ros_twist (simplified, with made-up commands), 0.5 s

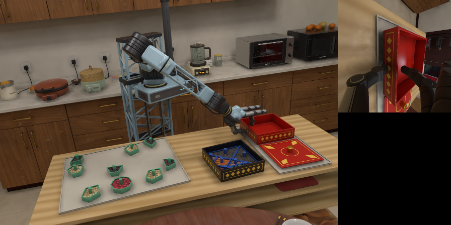R 702 191 68, 12 71 -70, 27 65 71, 33, tips 0 -29 176, 30 123 159, 0 27 178, -30 125 157. Base. Camera 1674 -870 782, -79 47 -39, 54 84 -9

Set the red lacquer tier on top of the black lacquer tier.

twist: {linear: {x: 0.000, y: 0.001, z: -0.026}, angular: {x: 0.00, y: 0.00, z: 0.00}}
gripper: {position: 0.032}
thumb: {thumb_x: 0.000, thumb_y: 0.004, thumb_z: 0.000}
index: {index_x: 0.000, index_y: 0.000, index_z: 0.000}
middle: {middle_x: 0.000, middle_y: -0.003, middle_z: 0.000}
ring: {ring_x: 0.000, ring_y: 0.000, ring_z: 0.000}
cmd_vel: {linear: {x: 0.000, y: 0.000}, angular: {z: 0.000}}
